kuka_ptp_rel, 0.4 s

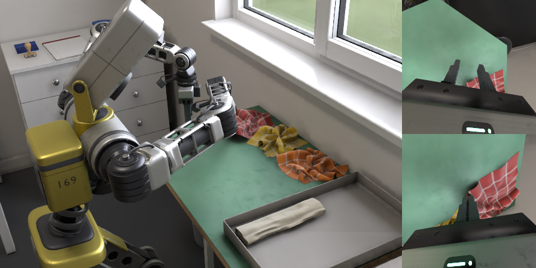R joints 94 -15 -102 52 89 -63 84, 528 175 55, 30 23 -93, 21 93 30, 2. L joints 124 52 -123 111 107 -79 20, 412 238 111, 0 0 -100, 51 86 0, 41. Torso joints 296. Base. Camera -185 -1073 875, 38 78 -50, 88 -46 -5

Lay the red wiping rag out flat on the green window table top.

R: PTP_REL {A1 -0.53, A2 -2.26, A3 0.55, A4 -2.67, A5 0.14, A6 -0.50, A7 -1.68}
R: GRIP(0.0)
SET_base({forward 0.0, left 0.0, turn_left -1.27})
